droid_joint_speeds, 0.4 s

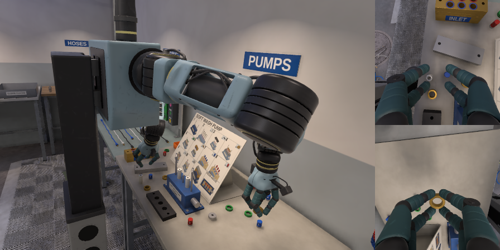R joints 87 84 -118 122 -108 64 48, 342 -341 963, 0 0 -100, -100 9 0, 6, tips 19 -11 130, 19 11 131, -19 10 131, -19 -11 130. L joints 56 29 -119 128 -129 103 118, 166 171 910, -4 47 -88, 100 8 0, 28, tips 19 22 131, 19 -22 131, -19 -22 131, -19 22 131. Torso joints 833. Base. Camera -144 -723 1410, 48 82 -32, 87 -49 5

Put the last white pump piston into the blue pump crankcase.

[0.00, 0.00, 0.00, 0.00, 0.00, 0.00, 0.00, 0.97, 0.000, 0.000, 0.000, 0.000, 0.000, 0.000, 0.000, 0.000, 0.000, 0.000, 0.000, 0.000, -0.10, -0.03, -0.04, -0.12, -0.04, -0.05, 0.07, 0.75, 0.000, 0.000, 0.000, 0.000, 0.000, 0.000, 0.000, 0.000, 0.000, 0.000, 0.000, 0.000, 0.000, 0.000, 0.000, 0.000]
